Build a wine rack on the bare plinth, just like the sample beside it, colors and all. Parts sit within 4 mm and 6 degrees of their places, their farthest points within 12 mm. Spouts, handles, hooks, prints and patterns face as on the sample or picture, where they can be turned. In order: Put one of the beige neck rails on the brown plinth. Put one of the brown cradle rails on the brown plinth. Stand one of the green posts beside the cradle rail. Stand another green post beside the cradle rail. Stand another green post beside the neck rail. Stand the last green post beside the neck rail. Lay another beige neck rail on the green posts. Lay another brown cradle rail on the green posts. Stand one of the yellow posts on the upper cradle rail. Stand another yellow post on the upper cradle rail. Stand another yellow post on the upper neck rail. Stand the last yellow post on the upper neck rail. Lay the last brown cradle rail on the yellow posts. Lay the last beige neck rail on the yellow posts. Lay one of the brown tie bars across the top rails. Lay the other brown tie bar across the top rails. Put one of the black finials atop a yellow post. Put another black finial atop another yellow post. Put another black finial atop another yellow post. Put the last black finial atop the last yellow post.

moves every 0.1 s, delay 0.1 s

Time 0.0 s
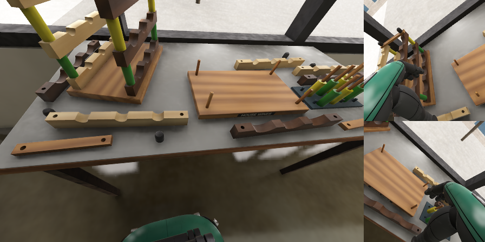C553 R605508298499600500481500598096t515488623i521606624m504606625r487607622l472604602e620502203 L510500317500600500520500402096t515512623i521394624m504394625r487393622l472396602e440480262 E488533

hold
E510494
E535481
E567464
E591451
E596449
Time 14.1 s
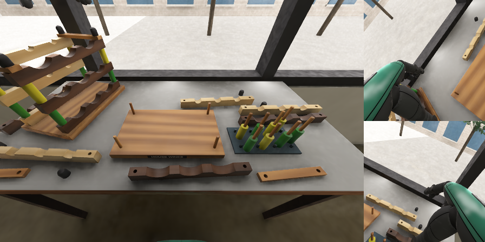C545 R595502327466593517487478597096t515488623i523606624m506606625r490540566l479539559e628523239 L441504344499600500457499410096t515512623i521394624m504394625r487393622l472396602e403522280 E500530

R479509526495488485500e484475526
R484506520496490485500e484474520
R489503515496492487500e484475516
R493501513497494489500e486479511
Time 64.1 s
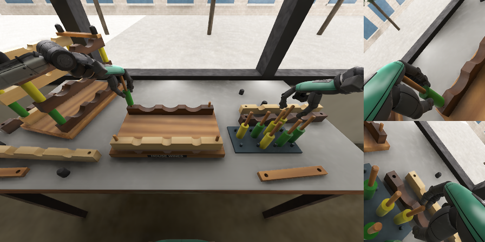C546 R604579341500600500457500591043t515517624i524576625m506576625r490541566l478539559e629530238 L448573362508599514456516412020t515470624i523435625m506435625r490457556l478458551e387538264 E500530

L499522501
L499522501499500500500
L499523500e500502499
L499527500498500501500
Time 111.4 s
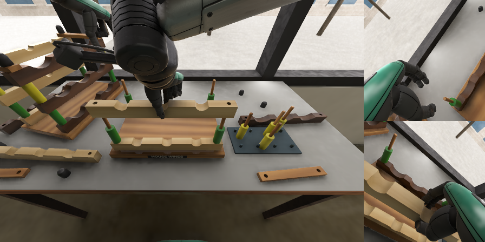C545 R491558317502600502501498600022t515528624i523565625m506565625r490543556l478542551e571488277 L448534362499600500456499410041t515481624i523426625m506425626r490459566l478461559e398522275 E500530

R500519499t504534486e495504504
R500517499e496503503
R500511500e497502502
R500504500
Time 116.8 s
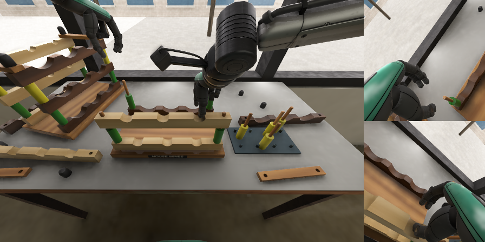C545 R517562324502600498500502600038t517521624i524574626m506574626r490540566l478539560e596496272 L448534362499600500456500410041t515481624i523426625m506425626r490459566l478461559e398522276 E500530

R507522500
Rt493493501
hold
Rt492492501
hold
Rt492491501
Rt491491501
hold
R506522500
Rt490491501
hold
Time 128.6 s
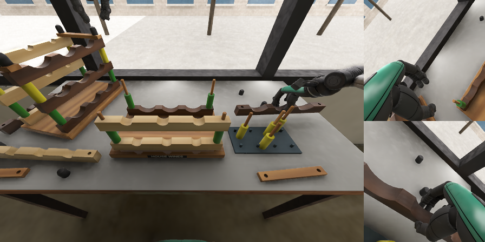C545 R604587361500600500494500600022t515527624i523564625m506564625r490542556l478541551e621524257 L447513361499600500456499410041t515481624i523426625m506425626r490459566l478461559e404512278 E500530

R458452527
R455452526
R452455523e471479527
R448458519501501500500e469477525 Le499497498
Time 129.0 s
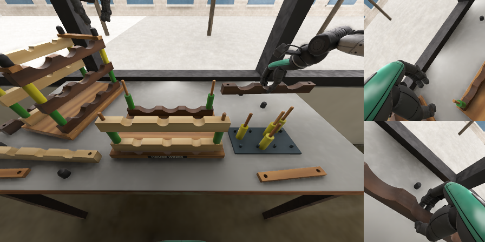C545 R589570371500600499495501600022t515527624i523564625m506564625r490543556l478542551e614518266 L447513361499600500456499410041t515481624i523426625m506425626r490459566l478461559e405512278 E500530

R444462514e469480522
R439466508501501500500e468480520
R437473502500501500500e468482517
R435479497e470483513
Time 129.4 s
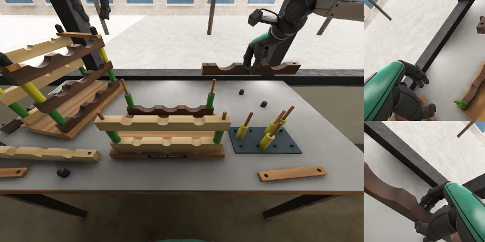C546 R564553377501600500497500600022t515527624i523564625m506564625r490543556l478542551e598507276 L447513361499600500456499410041t515481624i523426625m506425626r490459566l478461559e404511278 E500530

R433485492500501500500e470486512
R432491487e470486510
R432495484e469487509
R433498482e468489508
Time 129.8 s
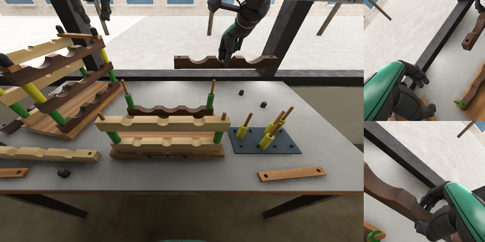C545 R540549375501600500498500600022t515527624i523564625m506564625r490543556l478542551e589503280 L447513361499600500456499410041t515481624i523426625m506425626r490459566l478461559e404511278 E500530

R433499481e465491508
R434499481500501500500e461491507
R435499481e459493506
R440501482e460497506
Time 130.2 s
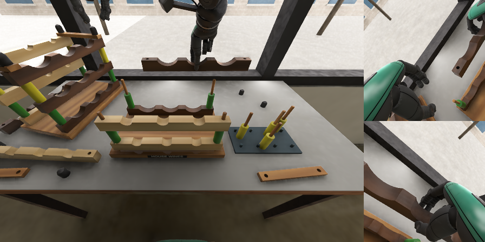C546 R513548368501600500498500600022t515527624i523564625m506564625r490543556l478542551e574499283 L447513361499600500456499410041t515481624i523426625m506425626r490459566l478461559e404511278 E500530

R449504485e465500504
R465506490
R481509494
R493505498
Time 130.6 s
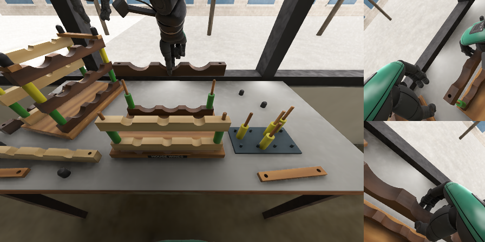C545 R492550362501600500499500600022t515527624i523564625m506564625r490543556l478542551e560498286 L447513361499600500456499410041t515481624i523426625m506425626r490459566l478461559e405511278 E500530

hold
hold
hold
R502502501500501500500
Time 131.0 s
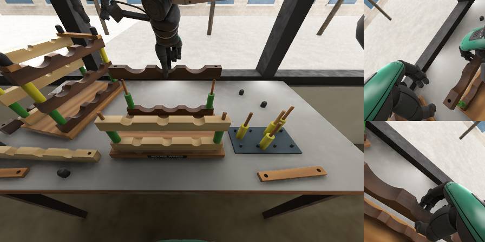C545 R490552362501600500499500600022t515527624i523564625m506564625r490543556l478542551e559499286 L447513361499600500456499410041t515481624i523426625m506425626r490459566l478461559e404511278 E500530

R504505502499502499500
R504507501
R501506500
R500506499
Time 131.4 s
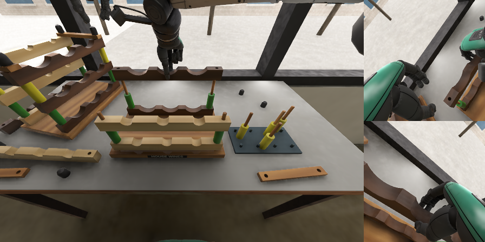C546 R491554362502600499501501600022t515527624i523564625m506564625r490543556l478542551e559499286 L447513361499600500456499410041t515481624i523426625m506425626r490459566l478461559e404511278 E500530

R500506499
hold
R500501500
hold
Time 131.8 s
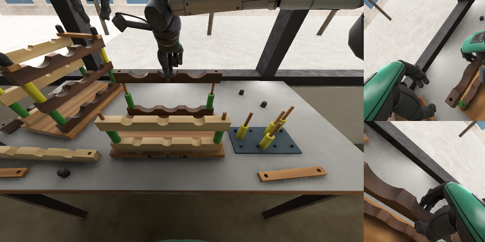C545 R491556362502600499501501600022t515527624i523564625m506564625r490543556l478542551e559500287 L447513361499600500456499410041t515481624i523426625m506425626r490459566l478461559e404511278 E500530

hold
R500503499t503528490i498486496m500488496
R500507499t504533487i498483495m500485494
R500515499t504533486i498483494
R500519500t504534486i498481493m499483493
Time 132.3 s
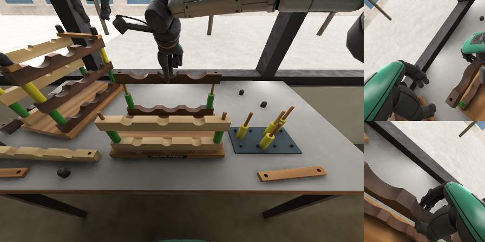C545 R491558362502600499501501600022t515528624i524564626m507564625r490543556l478542551e559502287 L447513361499600500456499410041t515481624i523426625m506425626r490459566l478461559e404511278 E500530

R500517500e497504503
R499511500
R499504499
hold
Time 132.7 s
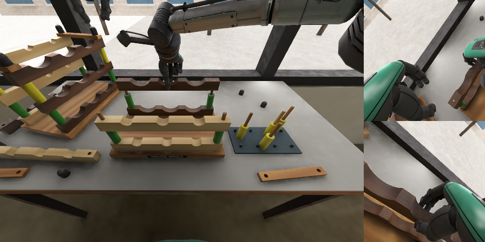C545 R491564362502600499501501600022t516527624i525564626m507564625r490543556l478542551e559503288 L447513361499600500456499410041t515481624i523426625m506425626r490459566l478461559e404511278 E500530

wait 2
Rt501518495i498490497m499491497
Rt499500500i500499500m500499500
Rt500499500i500501500m500501500
R501500500t500499500i500502500m500502500
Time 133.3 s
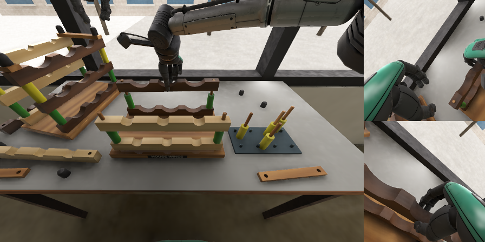C545 R491565362502600499501501600024t516525625i525565626m507565626r490543556l478542551e559503288 L447513361499600500456499410041t515481624i523426625m506425626r490459566l478461559e404511278 E500530

Rt500499500i500502500m500502500
Rt500498500i500502500m500502500
Rt500493500i500508500m500508500r500498504l501498502
Rt500494500i499507500l500499503
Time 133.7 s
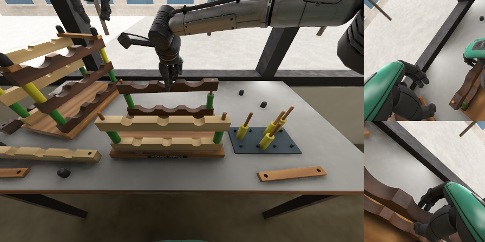C545 R491565363502600499501501600029t516523625i525568626m507568626r490543556l478542551e559503288 L447513361499600500456499410041t515481624i523426625m506425626r490459566l478461559e404511278 E500530

Rt500497500r500498507l501498505
Rl500499504
Rr500500504
Rr500500502l500500502
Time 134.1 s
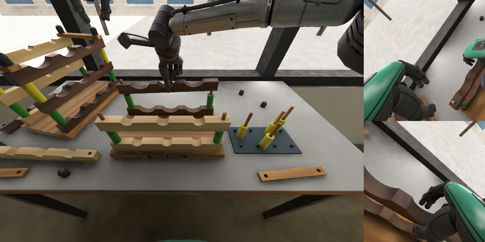C545 R491565363502600499501501600040t516519625i524574626m507574626r490541563l478540556e559503288 L447513361499600500456499410041t515481624i523426625m506425626r490459566l478461559e404511278 E500530

Rr500500502
Rl501500502
Rr500500501
Rt499500500
R502497499l500499501
R505494499
R512487499
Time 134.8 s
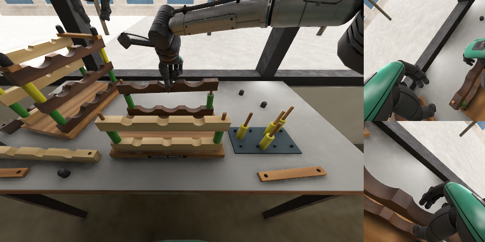C545 R491565362502600499501501600040t515519625i524574626m507575626r490541566l479539559e559503288 L447513361499600500456499410041t515481624i523426625m506425626r490459566l478461559e404511278 E500530

R520480499
R529476502
R536478506e525492493
R539484511e525495493
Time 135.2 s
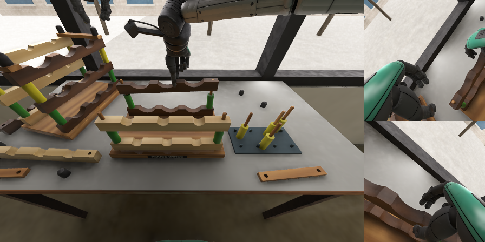C545 R499558362502600499501501600040t515519625i524574626m507575626r490541566l478539560e566500286 L447513361499600500456499410041t515481624i523426625m506425626r490459566l478461559e404511278 E500530

R539493516500500501500e523501496
R532501516501500501500
R522510511
R511515506
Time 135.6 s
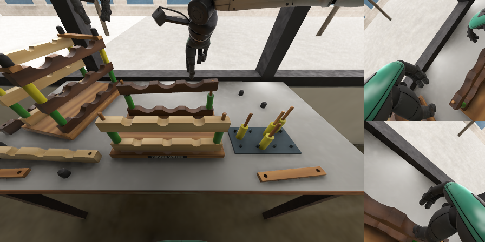C545 R514555368501600499501501600040t515519625i524574626m507575626r490541566l478539560e575500284 L447513361499600500456499410041t515481624i523426625m506425626r490459566l478461559e404512278 E500530

R504519502
R501518500
R501516499
R502514500500500499500
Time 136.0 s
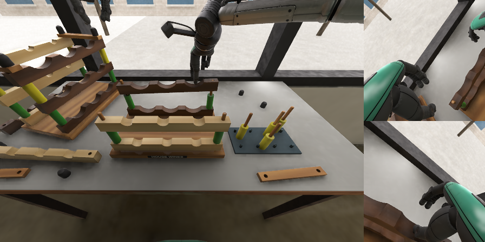C545 R517561370501600500500500600040t515519624i524574626m507575626r490541566l478539560e577503285 L447513361499600500456499410041t515481624i523426625m506425626r490459566l478461559e404511278 E500530

R504517501t501500500m499500499
R505518501
R505519502500499499500
R505518502
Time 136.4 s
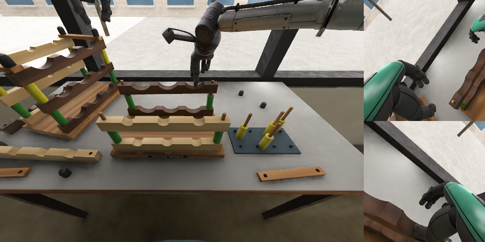C545 R517564370501600500500500600039t516520624i524574626m506574625r490541566l478539560e578505287 L447513361499600500456500410041t515481624i523426625m506425626r490459566l478461559e405512279 E500530

R504517502t499498501
Re500500500
hold
Rt498497502
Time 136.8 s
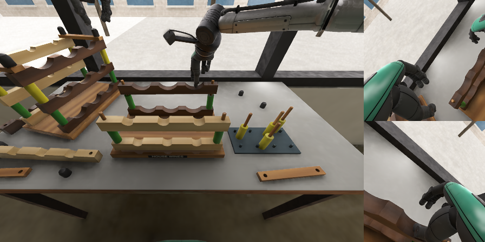C545 R517564370502600499499501600038t516521623i524574626m506574625r490541566l478539560e578505287 L447513361499600500456500410041t515481624i523426625m506425626r490459566l478461559e405512279 E500530

R504516501
hold
Rt498496501
R504517502t497495501
R505520502
R505522501501500499500t497495501
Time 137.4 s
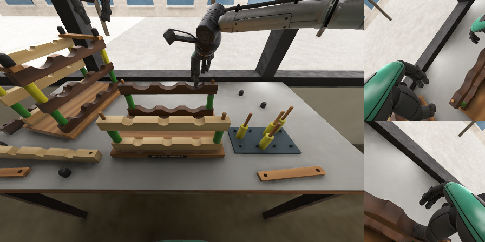C545 R518564370502600499499501600038t516521624i524574626m506574625r490541566l478539560e578504286 L447513361499600500456500410041t515481624i523426625m506425626r490459566l478461559e405512279 E500530

R506524501t497495501
R506525501t497494501
R506524502
R505518502t496494501
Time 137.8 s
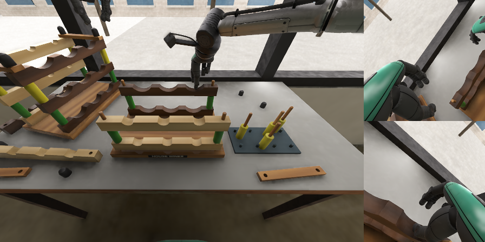C545 R518567370502600499500501600040t516520624i524574626m506574625r490541566l478539560e578505286 L447513361499600500456499410041t515481624i523426625m506425626r490459566l478461559e405512278 E500530

hold
Rt495495501
R503511501t495493500i500502499m500502500
R501504500500500500500t494492500
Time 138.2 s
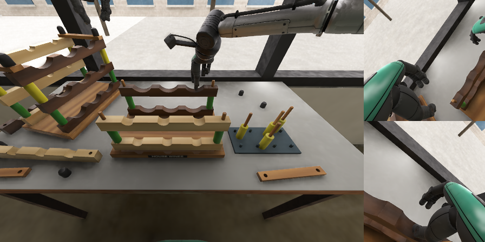C545 R518567370502600499500501600040t517519625i524574626m506575625r490541566l478539560e578505287 L447513361499600500456500410041t515481624i523426625m506425626r490459566l478461559e405512279 E500530

R500496500
R501489500i500501500
R501477499501500500500t498497500
R502464498t503503500
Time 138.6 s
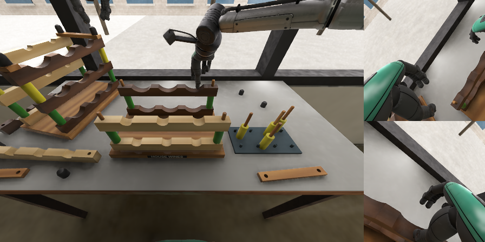C546 R518564369502600499500501600049t511512625i524576625m506576625r490541566l478539560e578504285 L447513361499600500456499410041t515481624i523426625m506425626r490459566l478461559e404511277 E500530

R513459494501495501500t504505499e515487488
R532463488503486501500e539490479
R551478483504480501500t501503500e558501472
R561493480504479501500e565514467
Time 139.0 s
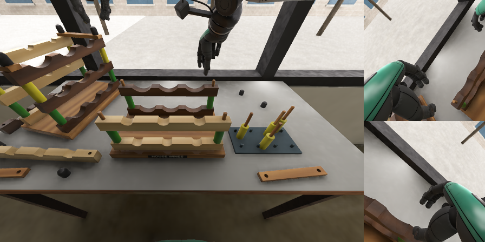C545 R526549366501600502488498599045t515517624i524576625m506576625r490541566l478539560e585500280 L447513361499600500456499410041t515481624i523426625m506425626r490459566l478461559e405511278 E500530

R563508478503479501500e562526466
R562513478503479501500e556532464
R562516478503478501500e549534461
R562515478503478502500e541534460
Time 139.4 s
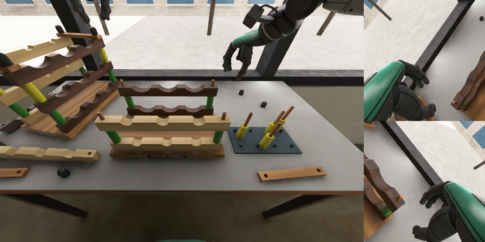C545 R550551357498600507460492591044t515518624i524576625m506576625r490541566l478539560e610508266 L447513361499600500456499410041t515481624i523426625m506425626r490459566l478461559e404511278 E500530

R563516478502478502500e532533463
R563515478502478502500e524528466
R563516478502480502500e518523469
R562515478502483503500
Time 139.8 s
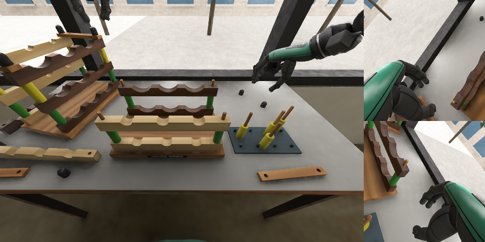C545 R575557348492599511434487574044t515518624i524576625m506576625r490541566l478539560e624521250 L447513361499600500456499410041t515481624i523426625m506425626r490459566l478461559e404511278 E500530

R557516479501486502500
R550517482500487502500
R538515488500488501500
R523513493500491501500
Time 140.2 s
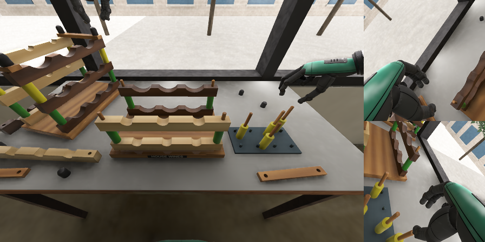C545 R597563340486598511422483560044t515518624i524576625m506576625r490541566l478539560e628528241 L447513361499600500456499410041t515481624i523426625m506425626r490459566l478461559e404511278 E500530

R510508497500495501500
R503504499500498500500
hold
hold
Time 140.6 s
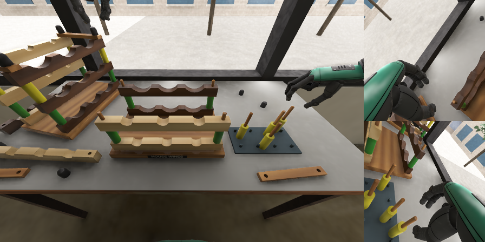C545 R601566339485598510418482554044t515518624i524576625m506576625r490541566l478539560e628529241 L447513361499600500456499410041t515481624i523426625m506425626r490459566l478461559e404511278 E500530

R500505500t500503500i500498500m500498500
R500510500t500505500i500496500m500496500
R500516500t500504500i500496500m500496500
R499520501t500504499i500499500m500499500
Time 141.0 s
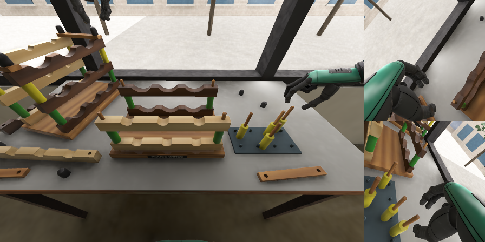C545 R601570339485598510418482555036t515522624i524573625m506573625r490541566l478539560e628530241 L447513361499600500456499410041t515481624i523426625m506425626r490459566l478461559e404511278 E500530

R499523500t501511498i499495500m500495499r500500498l501501498
R500523500t500501500i500500501m500499500r500500501l501500500
R500523499t500505499i500497499m500497499r500500499l500500499
R500523500t500494501i500501500m500501501r500500501l500500501
